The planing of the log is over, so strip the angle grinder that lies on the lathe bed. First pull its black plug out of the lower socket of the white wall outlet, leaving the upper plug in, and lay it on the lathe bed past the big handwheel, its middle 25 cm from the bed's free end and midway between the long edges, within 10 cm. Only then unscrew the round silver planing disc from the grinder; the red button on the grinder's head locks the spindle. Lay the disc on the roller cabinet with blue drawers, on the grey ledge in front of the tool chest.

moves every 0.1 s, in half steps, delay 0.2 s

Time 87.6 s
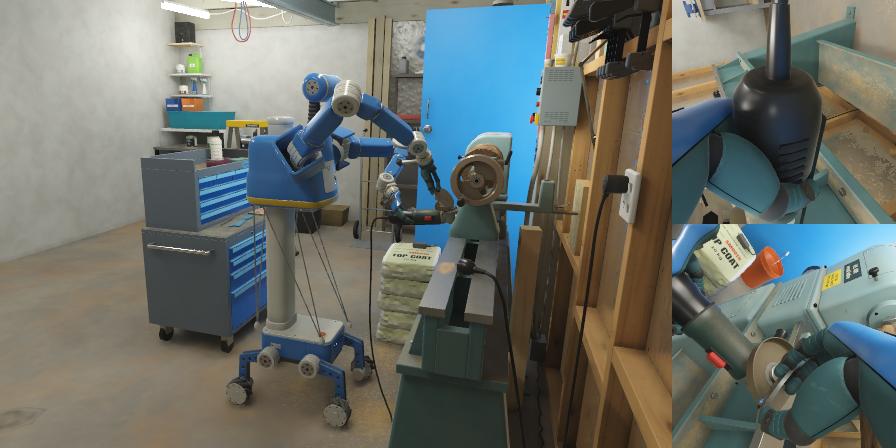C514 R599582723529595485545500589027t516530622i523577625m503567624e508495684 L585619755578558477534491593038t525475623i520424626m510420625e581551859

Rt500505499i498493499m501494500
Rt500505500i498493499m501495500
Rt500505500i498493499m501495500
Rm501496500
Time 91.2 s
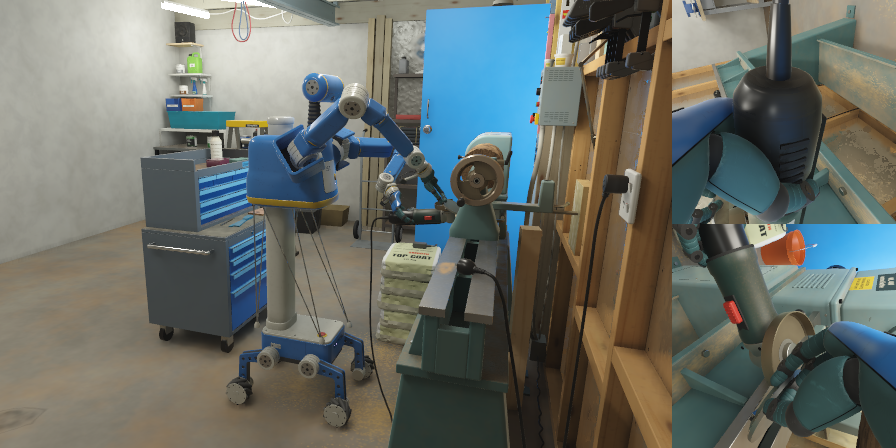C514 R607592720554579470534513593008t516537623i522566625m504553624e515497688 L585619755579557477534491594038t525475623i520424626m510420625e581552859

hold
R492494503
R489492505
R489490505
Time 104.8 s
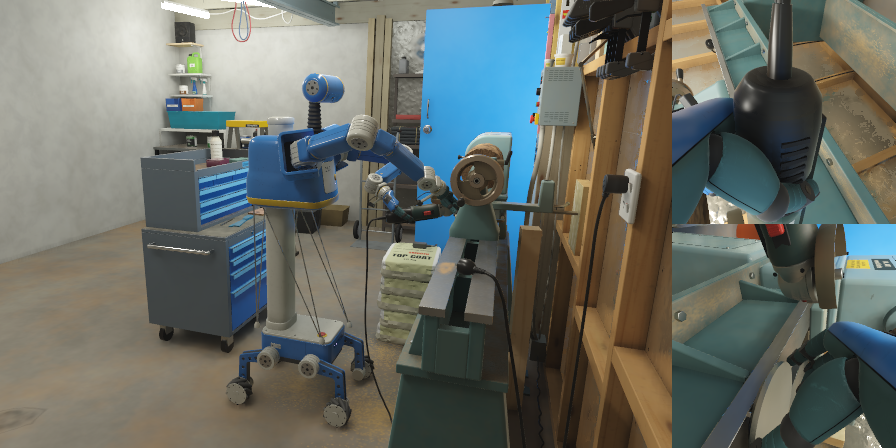C514 R627604715567570477533500595072t515488623i516604624m506543574e523524676 L582617759583556499504495600037t525475623i519424626m509420625e582561852

R510494497
R504496499
R500494498
R498494500500500500500
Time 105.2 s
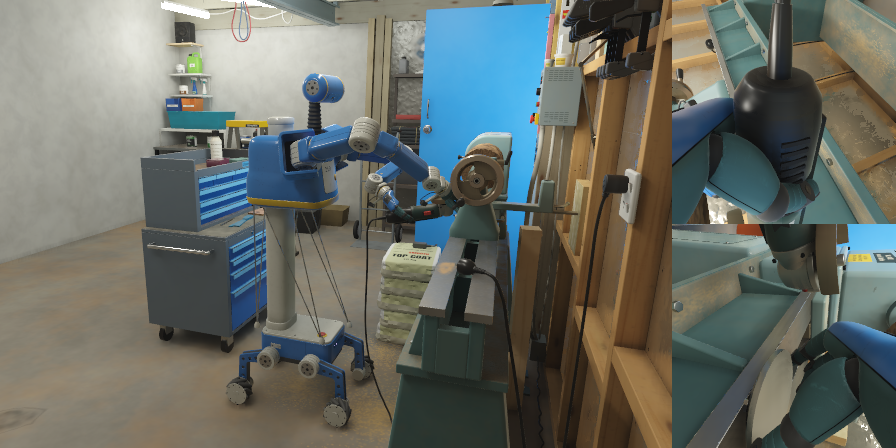C514 R630604714567571477533500595072t515488623i516604624m506543574e524526677 L582617759583556499504495600037t525475623i519424626m509420625e582561852

hold
hold
hold
Rt500510501i499499500
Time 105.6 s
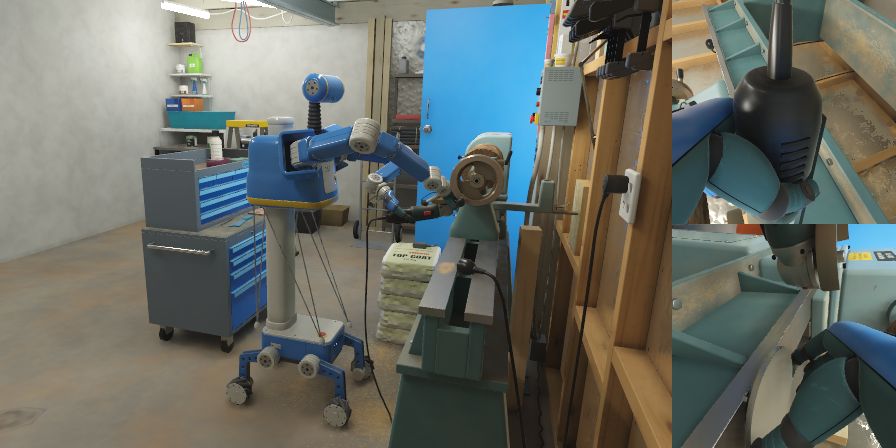C514 R631604714567571477533500595072t515488623i516605624m506543574e525526677 L582617759583556499504495600037t525475623i519424626m509420625e582561852

hold
Rt500505501i500498501
Rt500511503i501488503m500500499
Rt500521503i501477504m500500497
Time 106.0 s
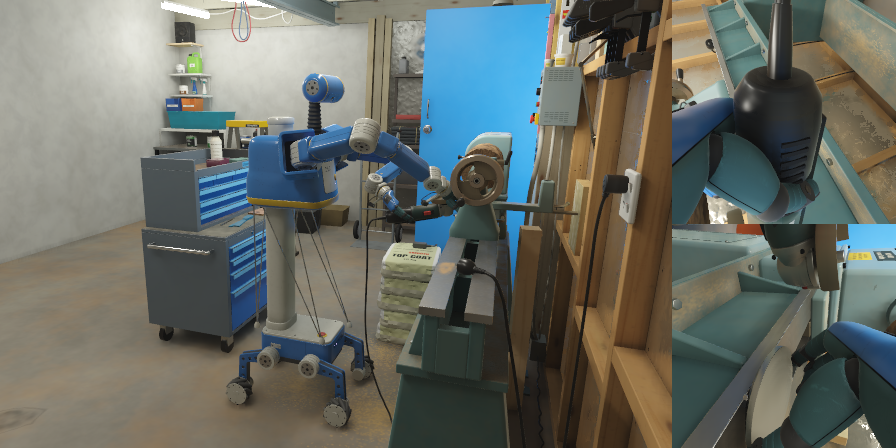C514 R631604714567571477533500595066t515492623i515604624m506543574e525526677 L582617759583556499504495600037t525475623i519424626m509420625e582561852

Rt501531503i501470504
Rm500500497
Rt501532501i501471503m500500497
R494494501m500500497
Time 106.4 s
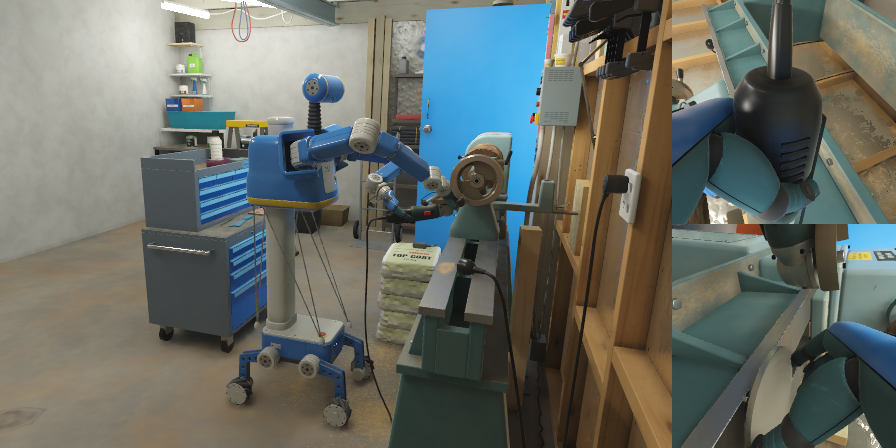C514 R631604714567571477533500595064t514493624i515601625m506544571e525526677 L582617759583556499504495600037t525475623i519424626m509420625e582561852

R494490501m500500497
R496484501
R496478501m500500497
R494478501
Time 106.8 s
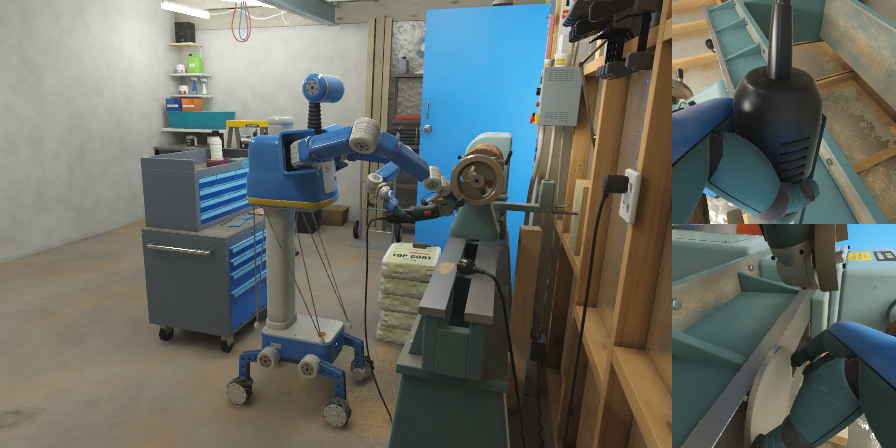C514 R631603714567571477532500595064t515494624i515601625m506544567e525526677 L582617759583556499504495600037t525475623i519424626m509420625e582561852

R492480501m500500497
R494484501
hold
Rm500501499
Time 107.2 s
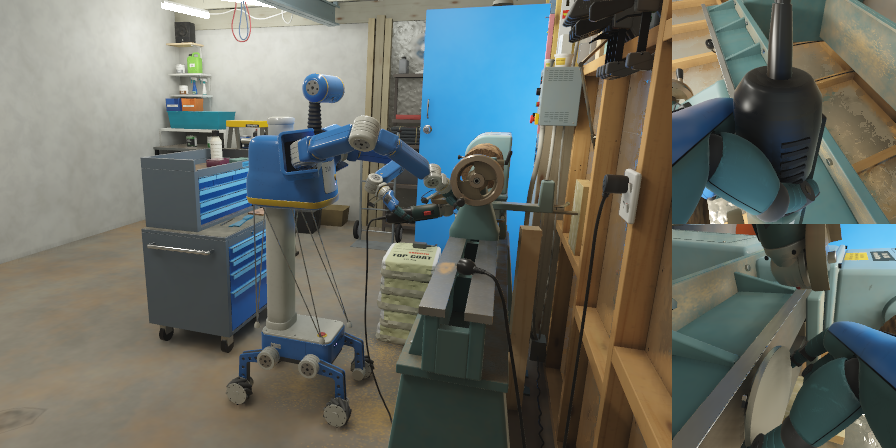C514 R631601714567571477532500595064t515494624i515601625m506544564e524524677 L582617759583556499504495600037t525475623i519424626m509420625e582561852

hold
hold
R488490502
R481488503
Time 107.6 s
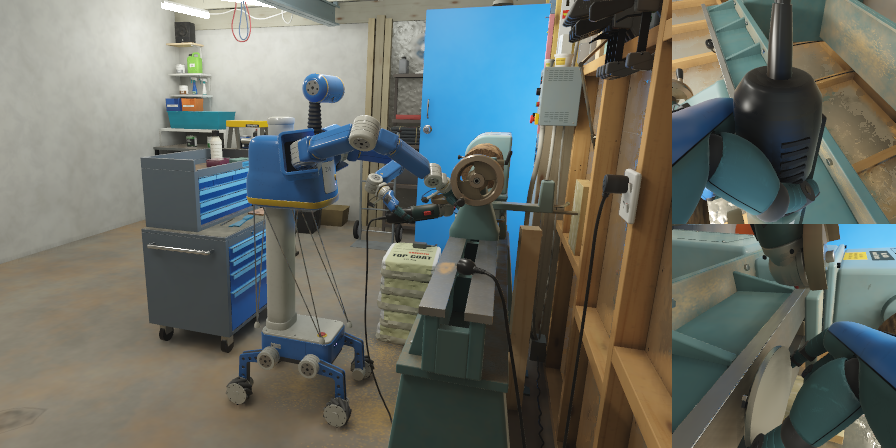C514 R631601714567571477533500595064t515494624i515601625m506545563e524524677 L582617759583556499504495600037t525475623i519424626m509420625e582561852

R469484502
R461482503
R450482499
R442480496
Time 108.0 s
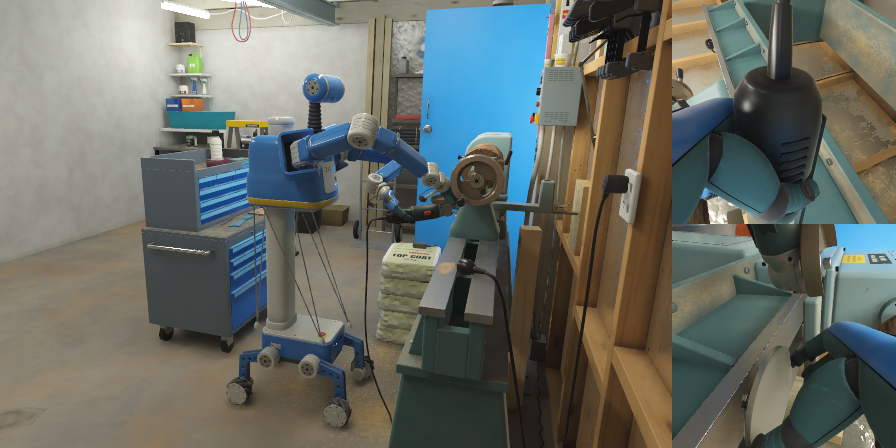C514 R626599714567571477533500595064t515494624i515601625m506545563e522521676 L582617759583556499504495600037t525475623i519424626m509420625e582561852

R435484489
R430484482
R425488475
R423488473 L492482499
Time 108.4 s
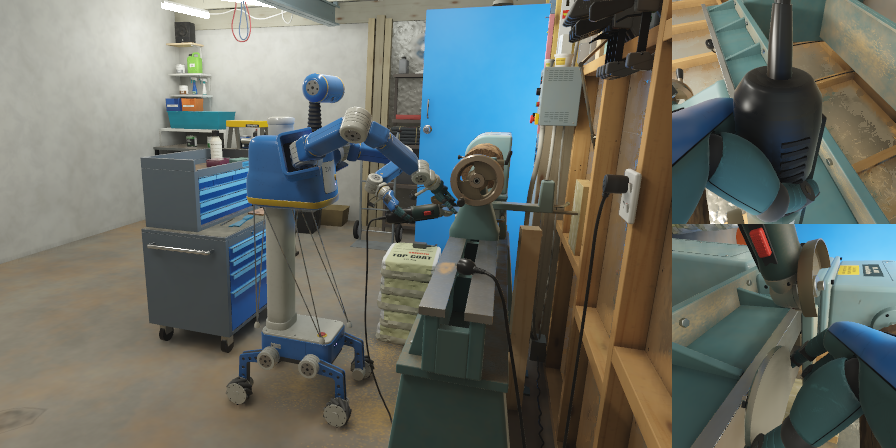C514 R616598712567571477533500595064t515494624i515601625m506545563e514516672 L582617759583556499504495600037t525475623i519424626m509420625e582561852

R423490469 L488474496499504492500
R424492463 L485464492499508494500
R427496456 L482454483499512494500
R430500448 L479444475499516494500
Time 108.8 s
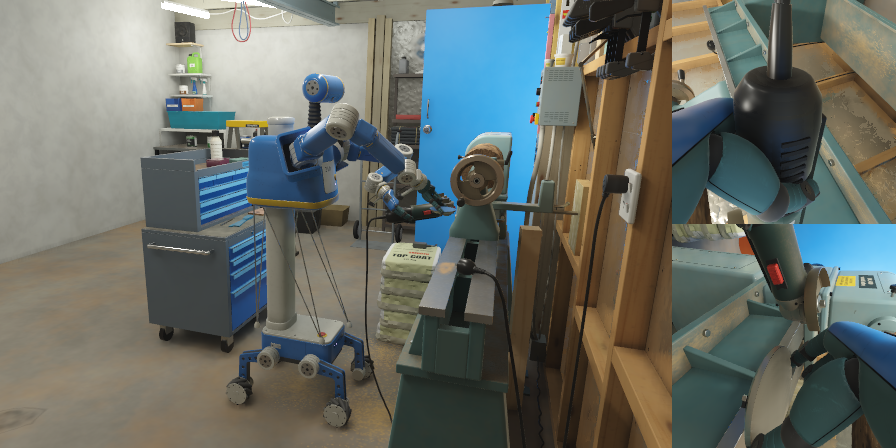C514 R602597706567571477533500595064t515494624i515601625m506545563e501514665 L581615758583556497507495600037t525475623i519424626m509420625e582559852

R433502442 L478440467499518494500
R434504438 L477440462499522496500
R436502437 L480444457498522498500
R436504437e454518486 L484448451498520498500e505452480
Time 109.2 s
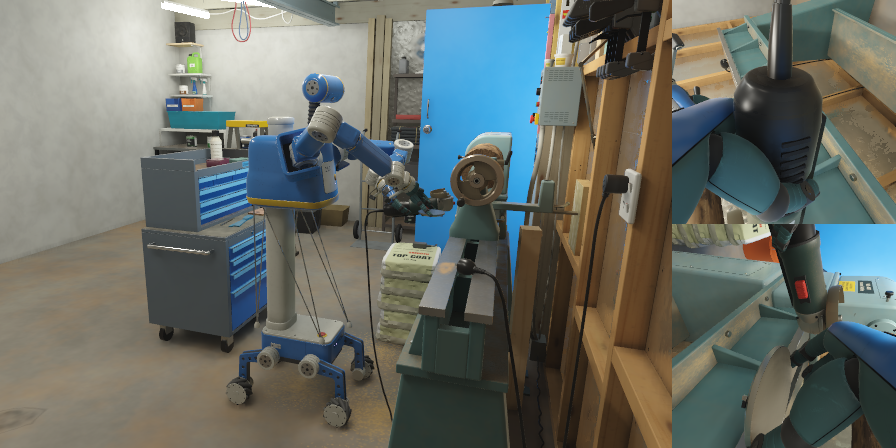C514 R590598695567571477533500595064t515494624i515601625m506545563e486518658 L578607752581558488518496598037t525475623i519424626m509421625e583553851

R436502437e417540474 L489454450498518498500e504458474
R436504437e412548478 L494460455498516500500
R431508430e409548483 L497470465498512498500
R440500439 L495474477497508495500
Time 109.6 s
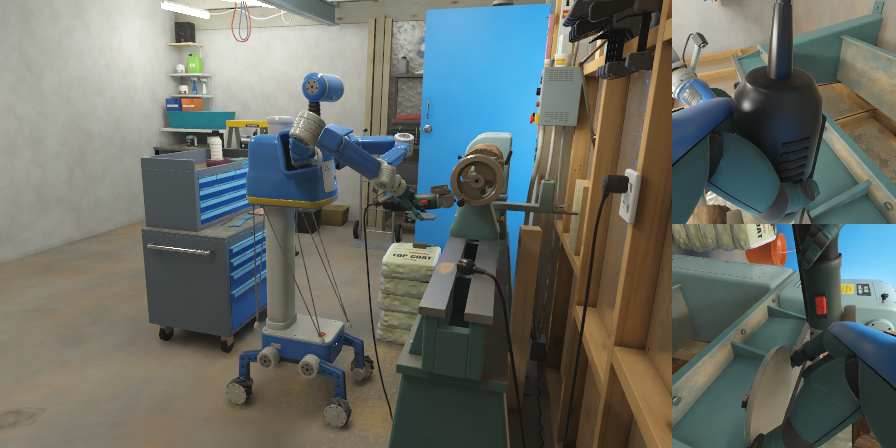C514 R579600684567571478532499595064t515494624i515601625m506545563e471524653 L576601742576561478531497595037t525475623i519424626m509421625e584545846

R458498466 L493480491497504494500
R472498480 L494486503
R487494494
hold
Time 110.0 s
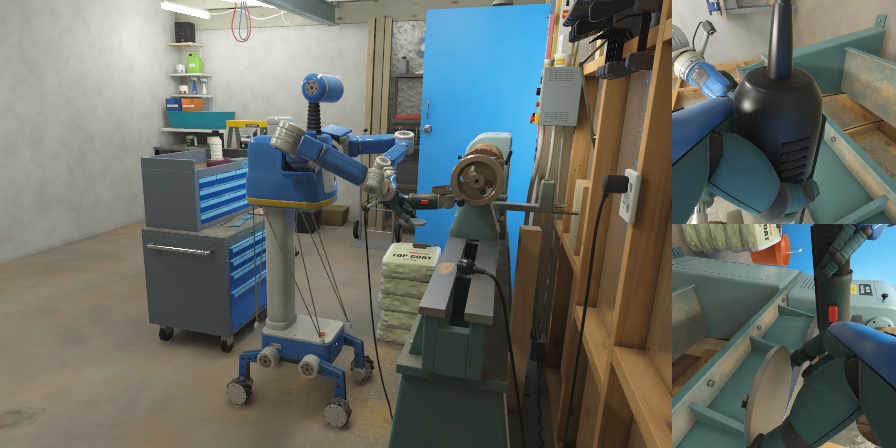C514 R571602674567571477532500595064t515494624i515601625m506545563e460527653 L576599738574562475534497594037t525475623i519424626m509421625e584543844

R495492505
hold
hold
hold
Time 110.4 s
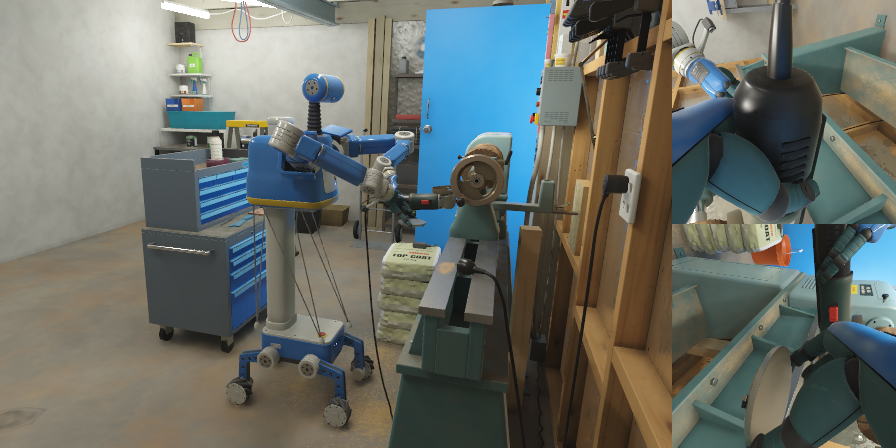C514 R570602674567571477532500595064t515494624i515601625m506545563e459527653 L577599738574562475534497594037t525475623i519424626m509421625e584543845

hold
R497492508
hold
hold
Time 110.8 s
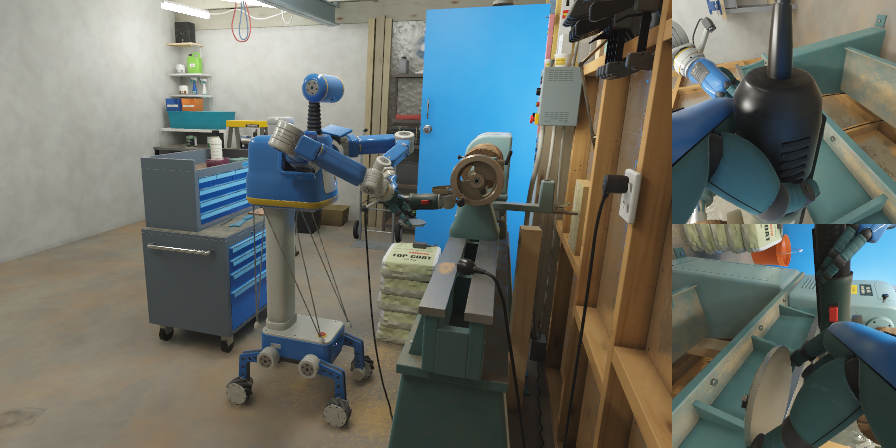C514 R570602674567571477533500595064t515494624i515601625m506545563e459527653 L577599738574562475534497594037t525475623i519424626m509421625e584543845

hold
L500484500
L509484495499500494500
L524482487501500496500
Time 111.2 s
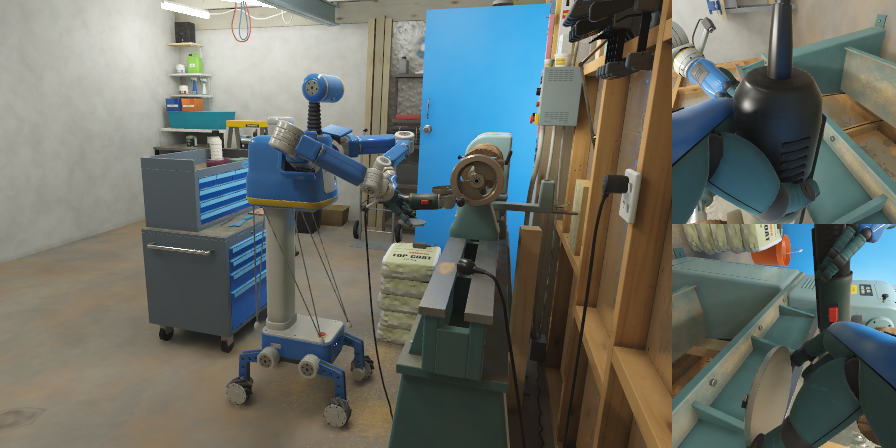C514 R571602674567571477533500595064t515494624i515601625m506545563e459527653 L577599738574562475534497594037t525475623i519424626m509421625e584543844

R495494503 L535482481502500498500
L546480476502498498500
L550480473502498500500
L554480471502498500500
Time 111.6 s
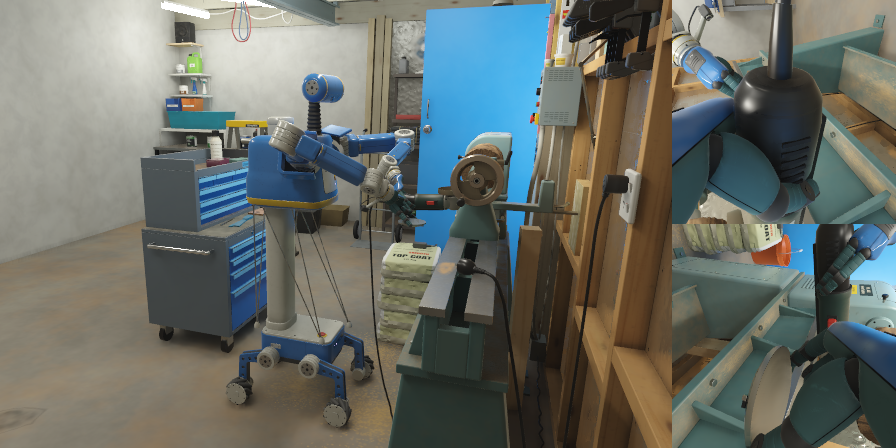C514 R571602674567571477533500595064t515494624i515601625m506545563e459527653 L584598733572565477534496594037t525475623i519424626m509421625e584540842

L558482472500500498500e499476476
R493492505500500498500 L562482474e498478471
L564484476499500494500e499486476
L566484479e500492474
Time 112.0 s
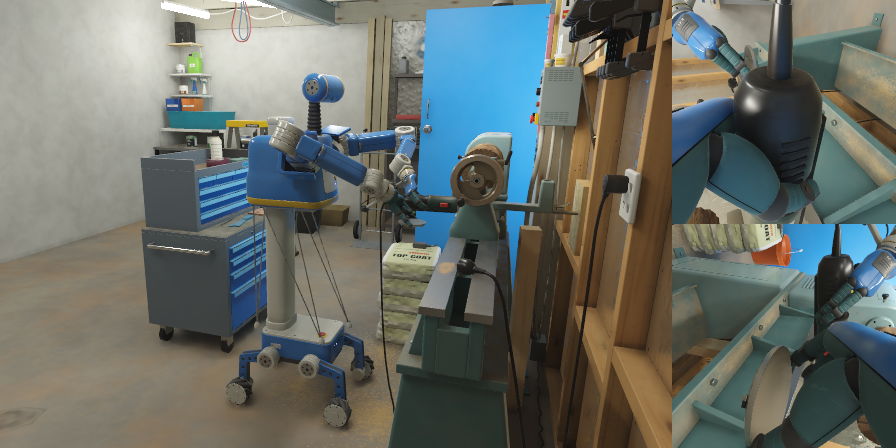C514 R571602674567571477532500595064t515494624i515601625m506545563e459527653 L597598727570568479533495594037t525475623i519424626m509421625e584536838

L567484479e500494472
L567484479e499492465
L562484478e499494464
L553486481e499498464
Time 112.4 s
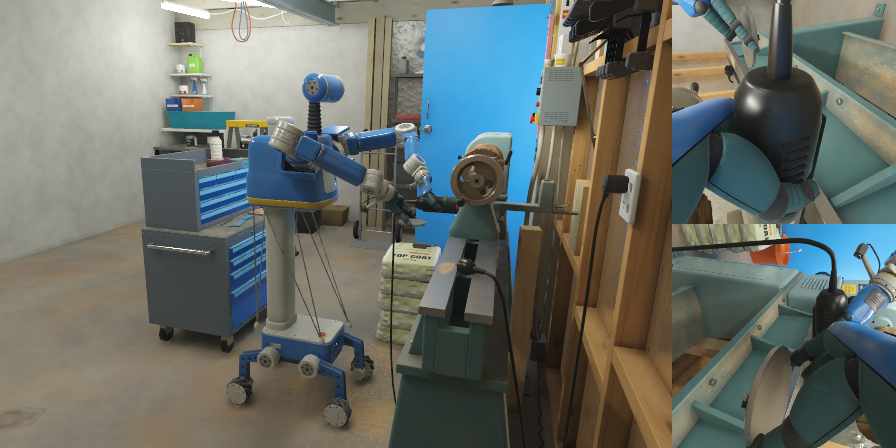C514 R571602674567571477533499595064t515494624i515601625m506545563e459528653 L611599722570569480533494594037t525475623i519424626m509421625e583533832

L540488485e500504470
L523492493e501508478
L510494499497500494500e502512484
L501492504e503514492
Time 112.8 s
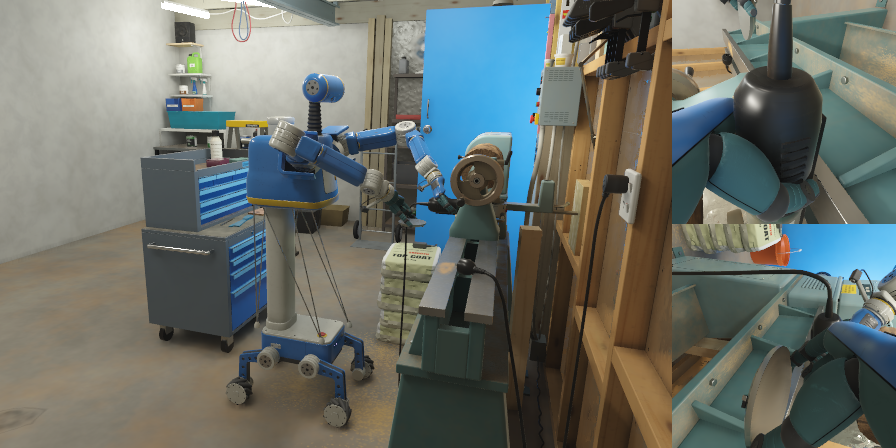C514 R571602674567571477533499595064t515494624i515601625m506545563e459528653 L621600718570569480533494594037t525475623i519424626m509421625e583532826

L495490505e504518501
L495488505e504516501
Le502516498
Le502512498
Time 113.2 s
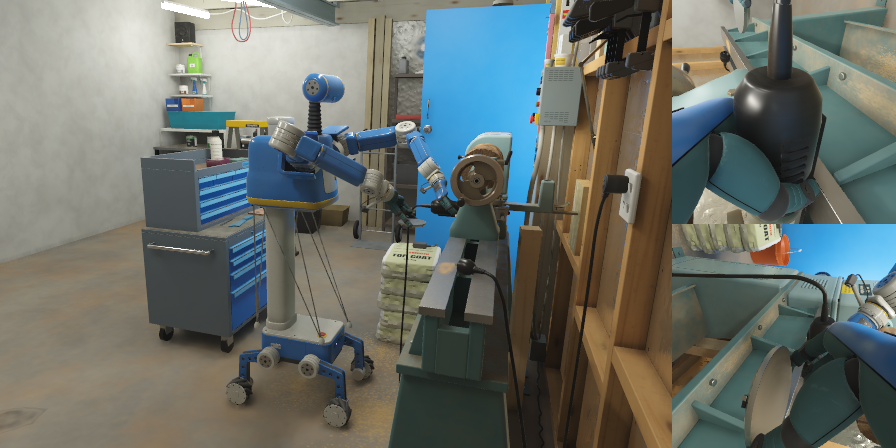C514 R571602674567571477533499595064t515494624i515601625m506545563e459528653 L621602718569569480533495594037t525475623i519424626m509421625e583532825

Le502510500
Le502510500
Le502512500
Le504512503
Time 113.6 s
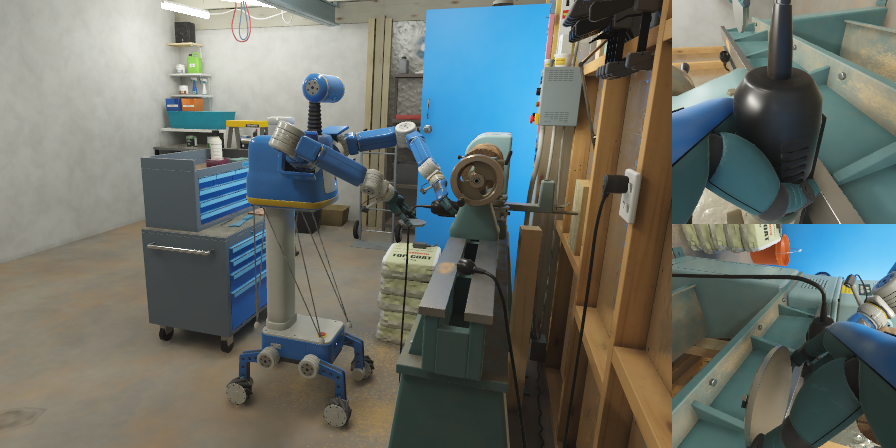C514 R571602674567571477533499595064t515494624i515601625m506545563e459528653 L622602718569569480533495594037t525475623i519424626m509421625e583533825

Le504512503
Le502512498
Le502510498
hold
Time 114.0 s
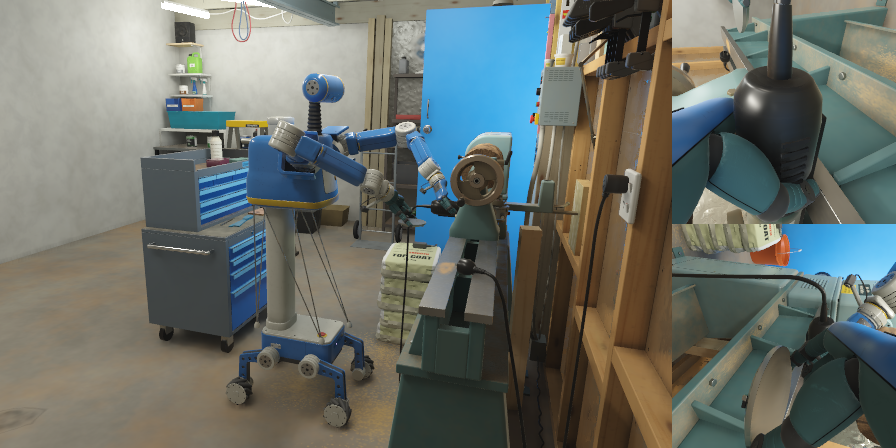C514 R571602674567571477533499595064t515494624i515601625m506545563e459528653 L622602718569569480533495594037t525475623i519424626m509421625e583533825

Rt502532501i501472503
L491484505
L491486505
L493488505
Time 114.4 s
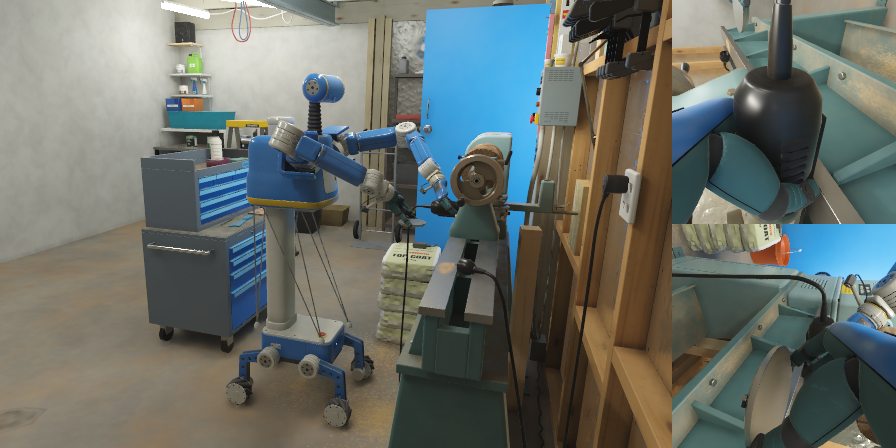C514 R571602674567571477533499595064t516494624i516601625m506545563e459528653 L621602718569569480533495594037t525475623i519424626m509421625e583533825

L493488505
L493492505
L493494505
L493496505
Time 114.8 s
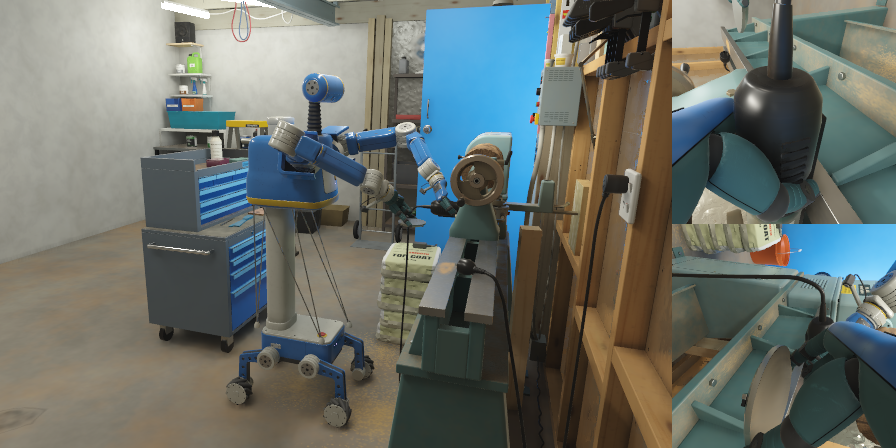C514 R570602674567571477533499595064t516494624i516601625m506545563e459528653 L621602718569569480533495594037t525475623i519424626m508421625e583534825

L494498503
L494484503
hold
hold
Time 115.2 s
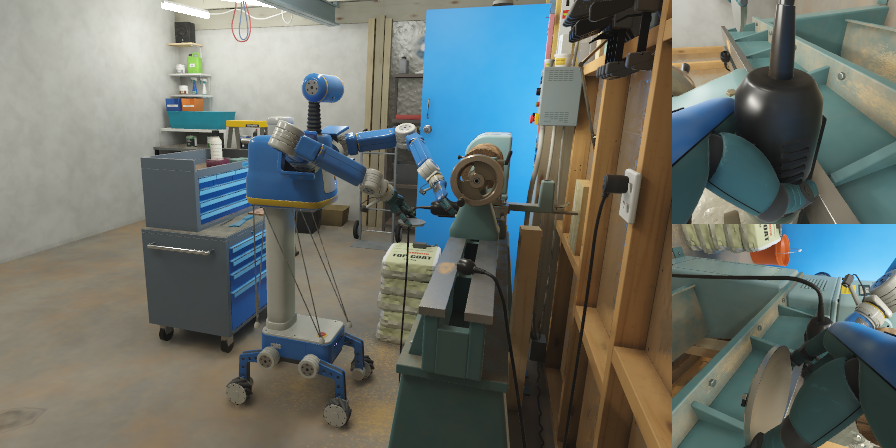C514 R570602674567571477533500595064t516494624i516601625m506545563e459528653 L621602718570569479533495594037t524475623i519424626m507421624e583534826

Rt500531501
hold
hold
hold
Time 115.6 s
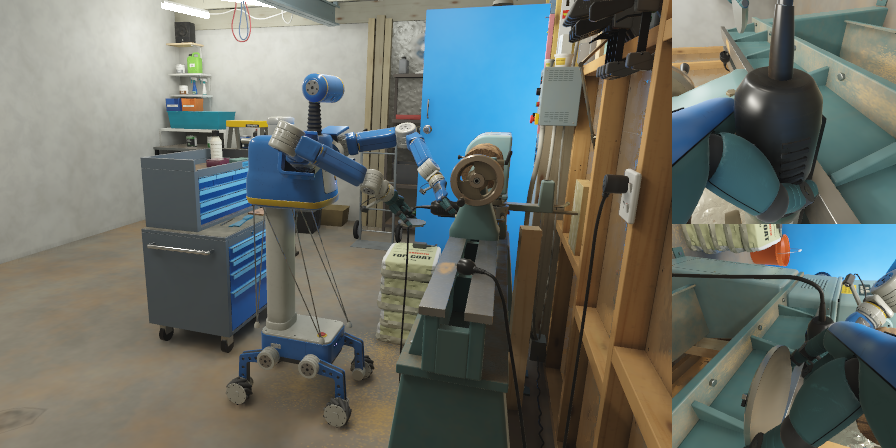C514 R571602674567571477533499595064t516494624i516601625m506545563e459528653 L621602718569569480533495594037t524475623i519424626m508421624e583534825

L498496502500502502500t498470489i501509499m498513497
L498496502502502502500t499489498i500503500m499505500
L497498504502500500500t500501500i500499500m500499500
L497498504500500498500t500503500i500496500m500497500
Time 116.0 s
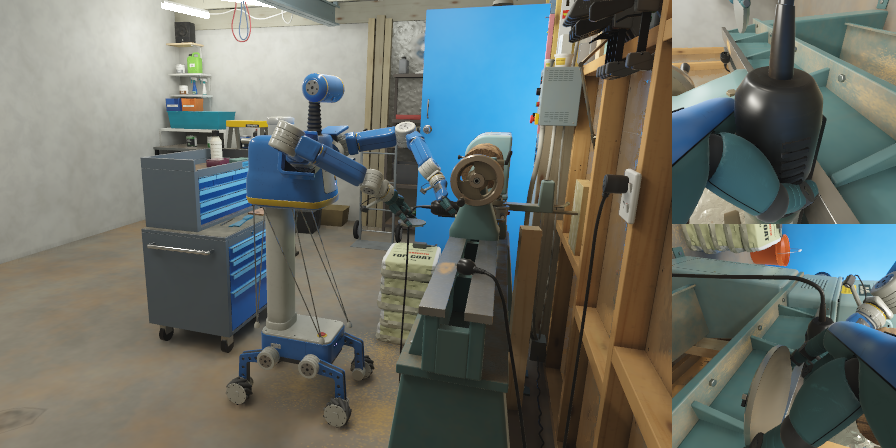C514 R570601674567570477533500595064t516494624i516601625m506545563e459528653 L621602718567571480534495594038t524476623i519424626m508421625e582531823

L497500504t499499499i500499500m500499500
Lt499500500i500497500m500498500
Lt497511500i500490499m500491500
Lt493517501i501487499m499491501
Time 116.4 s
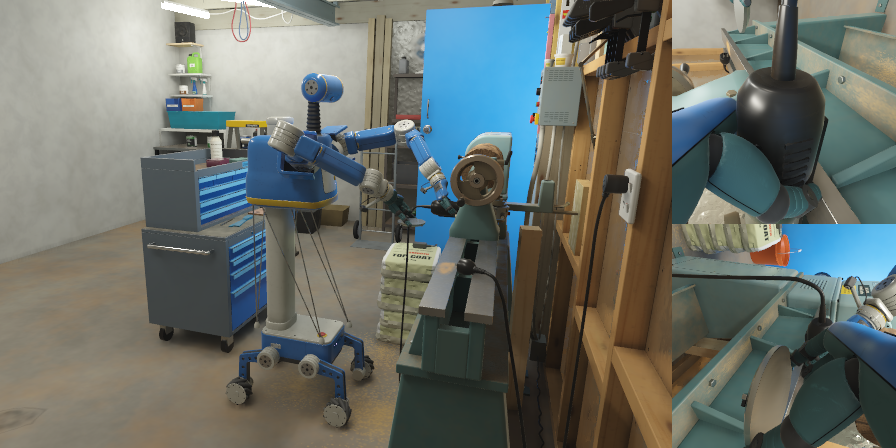C514 R570601674567570477533499595064t516494624i516601625m506545563e459528653 L621602717567571480534495594044t525479623i519422626m508418625e582531823

Lt492514501i502490499m498496501
Lt494506500i501498500m498502500
Lt497505500i501497500m498498500
hold
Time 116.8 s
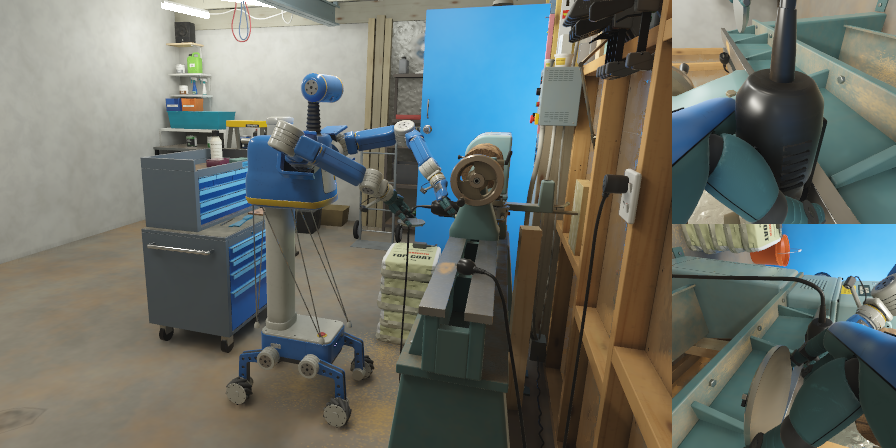C514 R570601674567570477533499595064t516494624i516601625m506545563e459528653 L621602717567571480533495594068t517494624i521410625m506411625e582531823

hold
hold
Lt500505500i500495500m500494500
Lt500506500i500494500
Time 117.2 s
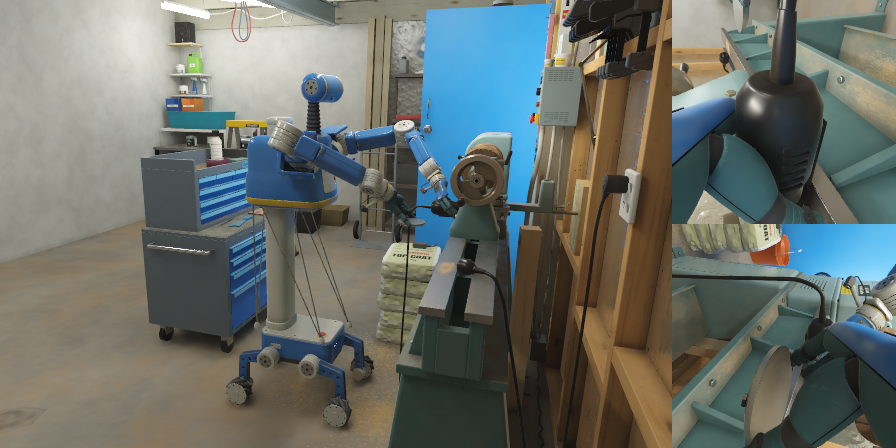C514 R570601674567570477533499595064t516494624i516601625m506545563e459528653 L621603718567571480533495594075t516498624i521408625m505409625e582531823

Li500496500
hold
Lt500503500i500497500m500496500
R495496503t499531501 L497496504
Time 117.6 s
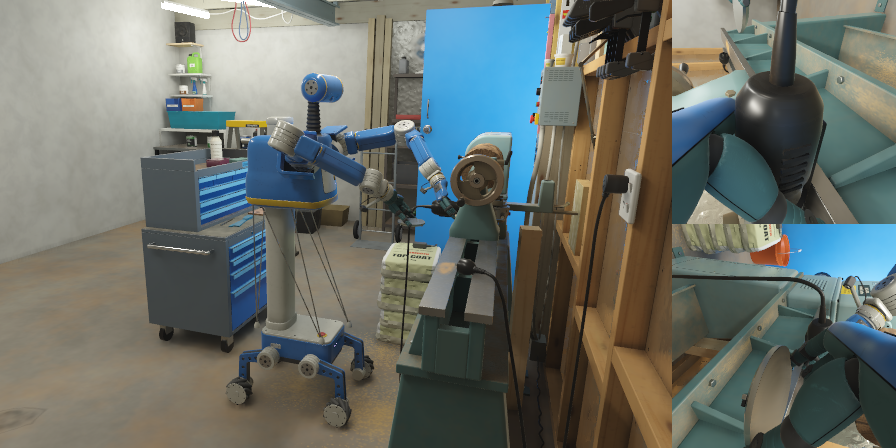C514 R570601674567570477533499595064t516494624i516601625m506545563e459528653 L621603718567571480533495594086t515504624i521402625m505403625e582531823

R492500503 L495492505
R483508504 L487482506
R471516504 L481468509
R459526506 L470452510
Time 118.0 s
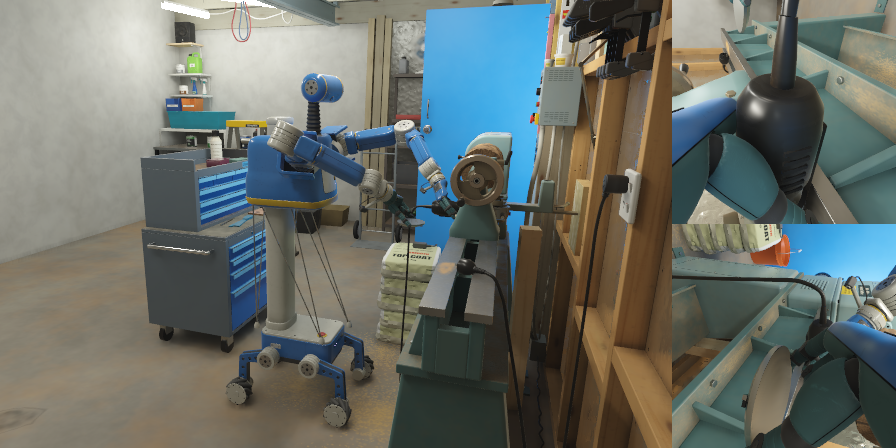C514 R569603674567570477533500595064t515494624i516601625m506545563e458528653 L620602718567571480533495594092t515507624i521400625m505399625e582531824

R447534505 L464442513
R443540506 L460438515
R443542504 L459438519
R443542504 L456442526
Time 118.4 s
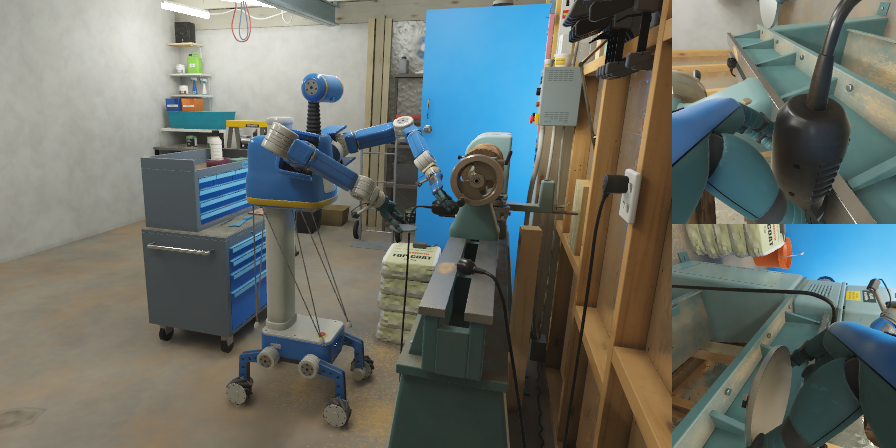C514 R559611675567570477533499595064t515494624i516601625m506545563e453530653 L613591720568571480534495594092t515507624i521400625m505399625e581525828

R443542504 L454446540
R447538505 L450452556e482460554
R451534505498500502500 L446454569
R463524505 L445458577
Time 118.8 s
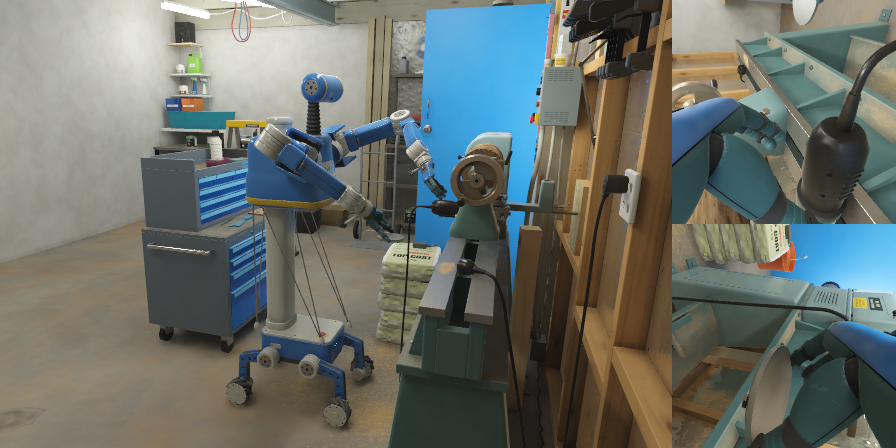C514 R550618675567571477533499594064t515494624i516601625m506545563e447531654 L606582726568571479534495594092t515507624i521400625m505399625e578518837

R475516505 L445458579
R487506504 L447462575
R494500503 L452466568
L465474552
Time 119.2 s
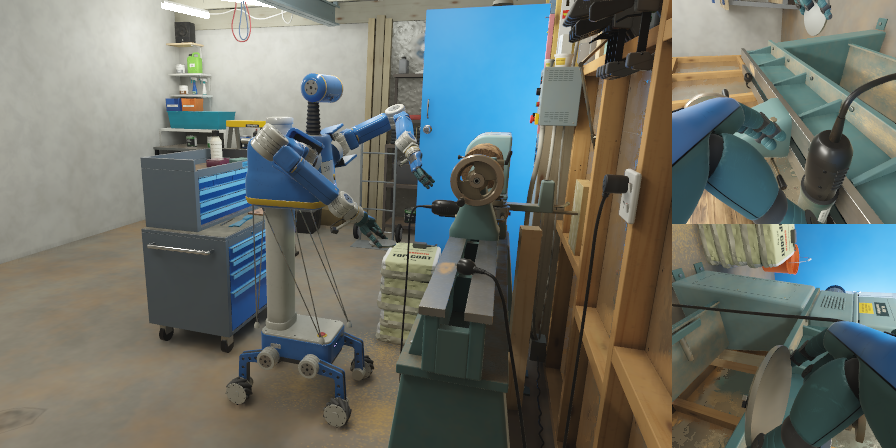C514 R544622675567571477533500594064t515494624i516601625m506545563e446531654 L596575741568571479534495594092t515507624i521400625m505399625e574512852

Rt501531501i500472503 L475482537
L487490518
hold
hold
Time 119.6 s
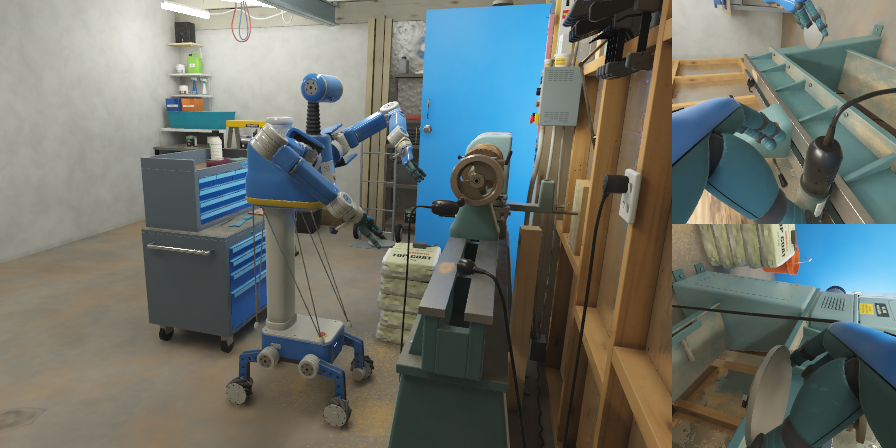C514 R544622675567571477533500594064t515494624i515601625m506545563e446531655 L590571748568571480534495594092t515507624i521400625m505399625e570510859

hold
hold
L497498504
hold
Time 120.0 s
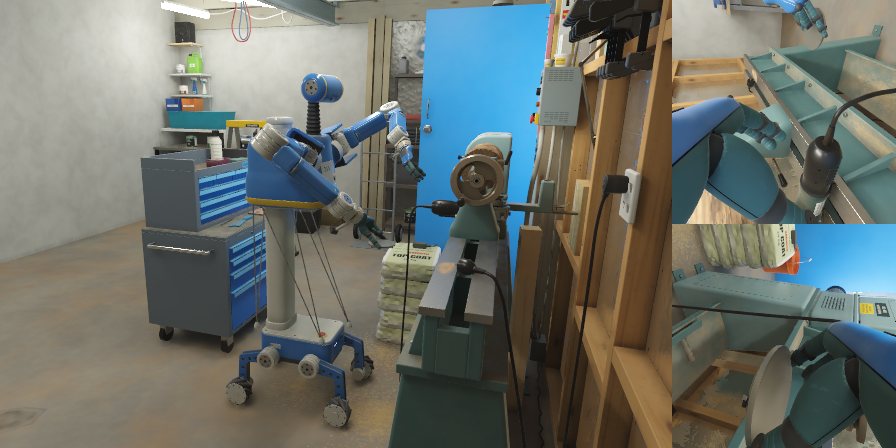C514 R544622675567571477533500594064t515494624i515601625m506545563e446531654 L590571748568571480534495594092t515507624i521400625m505399625e570510859

R500500502
R502500502
hold
hold
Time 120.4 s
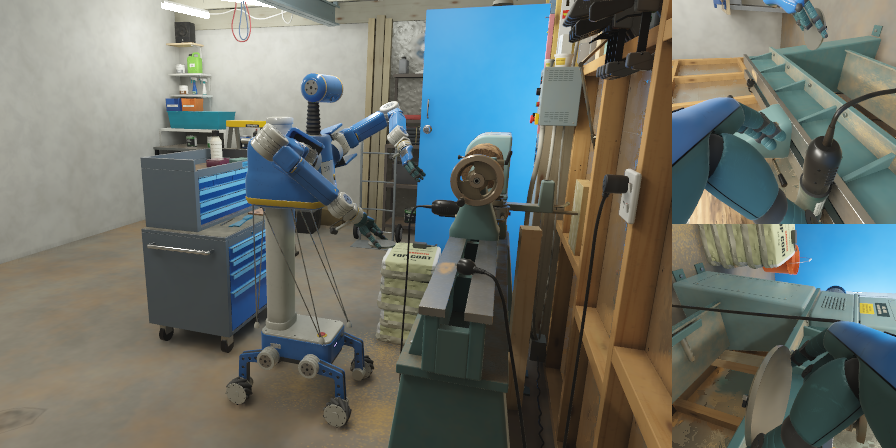C514 R544623675567571477533500594064t515494624i515601625m506545563e446531654 L590571748568571480534495594092t515507624i521400625m505399625e570510859

hold
hold
B500500497
B501500493
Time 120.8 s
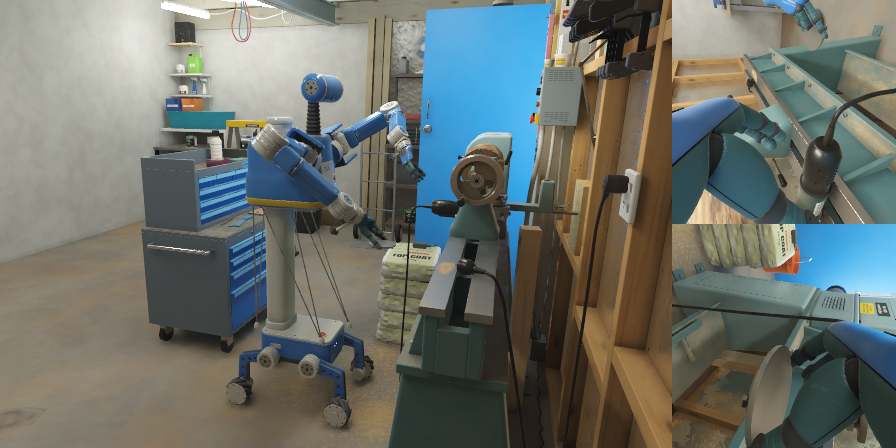C514 R544623675567571477533500594064t515494624i515601625m506545563e446531654 L590571748568571480534495594092t515507624i521400625m505399625e570510859

R498496502 B501500489
B501500486
B501499482
B501499478
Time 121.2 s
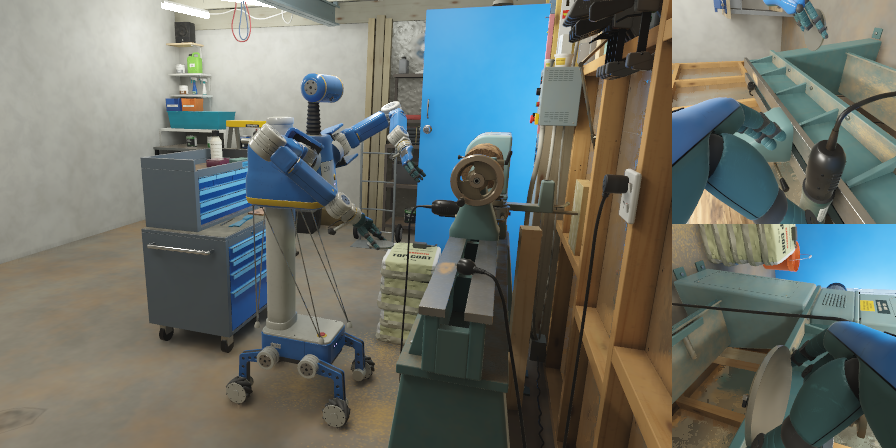C514 R541623673566571475535500594064t515494624i515601625m506545563e443531655 L590571745567571478536495593092t515507624i521400625m505399625e572510856

B501499474
B502500470
B502500467
B502500463
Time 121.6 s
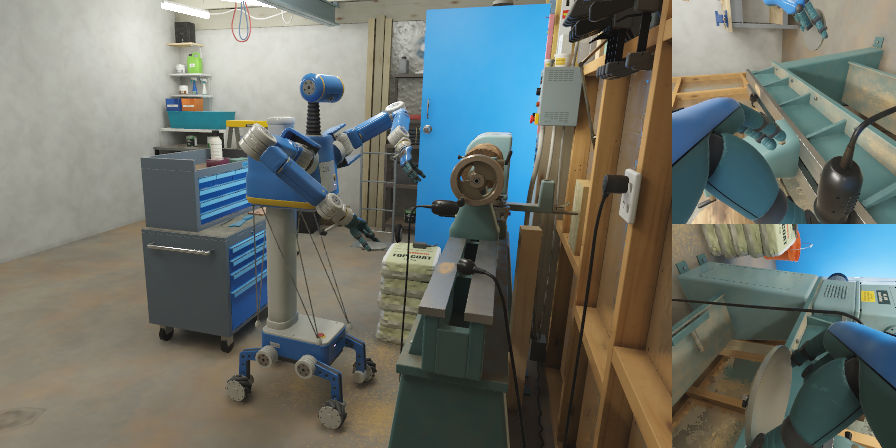C514 R533623667564571470542500591064t515494624i515601625m506545563e433531656 L586571735565571473543495590092t515507624i521400625m505399625e577510847

B503499460
B503499456
B503499453
B503499450
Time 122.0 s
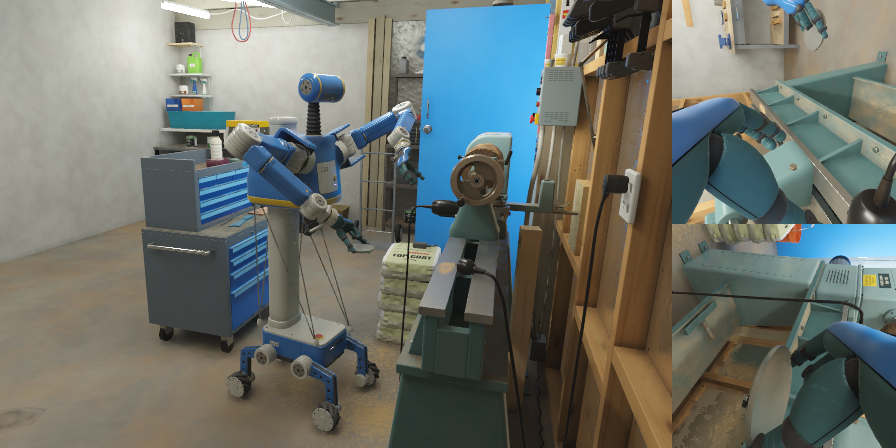C514 R517623658559571462554500584064t515494624i515601625m506545563e419531660 L579571718561571464555495583092t515507624i521400625m505399625e584510833

B504499447
B503499443
B503499441
B504498438
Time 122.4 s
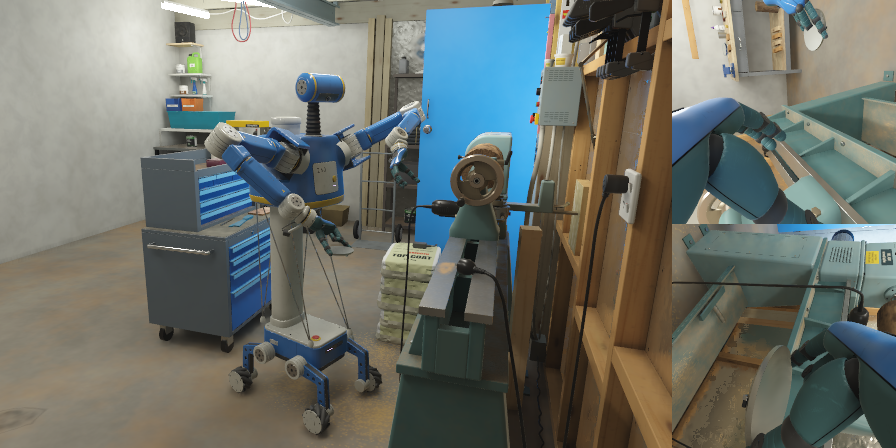C514 R499623651553571454565500576064t515494624i515601625m506545563e400531668 L569571702555571456566495575092t515507624i521400625m505399625e591510813

B505498435
B504499433
B504499430
Rt502531501 B504498427
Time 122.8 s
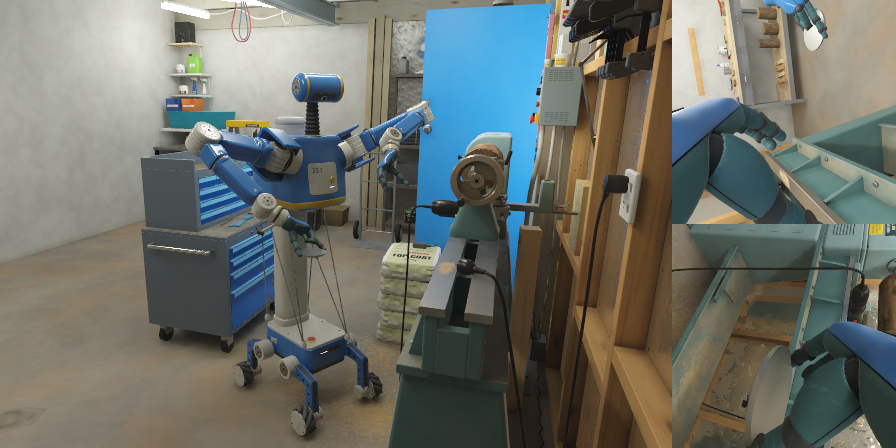C514 R474623646544571444579500562064t515494624i515601625m506545563e380531682 L552571683546571447579495561092t515507624i521400625m505399625e595510787

B505498426
B505499424
B505499420
B505498419
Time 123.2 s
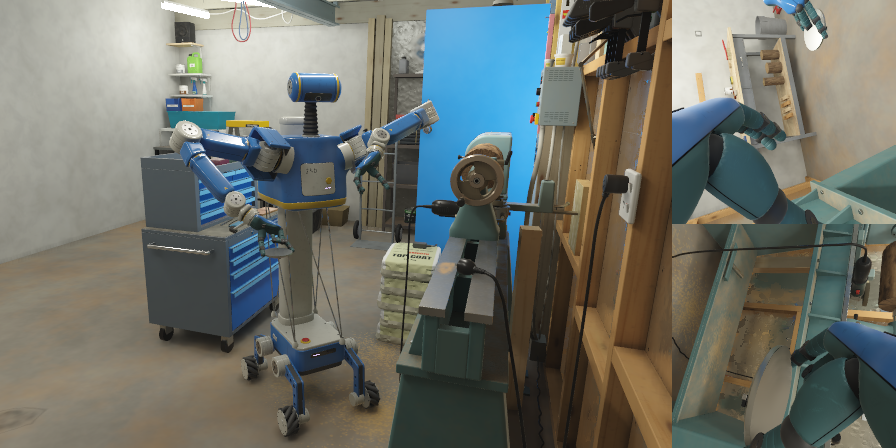C514 R444623646530571436590500543064t516494624i515601625m506545563e360531701 L529571665533571438590495542092t515507624i521400625m505399625e593510758

B505498417
B505498417
B505498414
B505498415
